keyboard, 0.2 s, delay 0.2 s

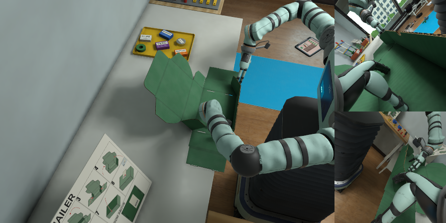R 369 967 950, 6 99 12, -42 14 -90, 81, tips 13 -19 99, 18 98 99, 4 99 101. L 202 1000 719, 0 100 4, -24 4 -97, 81, tips 13 11 103, 18 -89 104, 4 -89 105. Base. Camera 1812, 1 80 60, 100 -1 0

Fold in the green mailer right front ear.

R> a11 r7 s28 L> x1
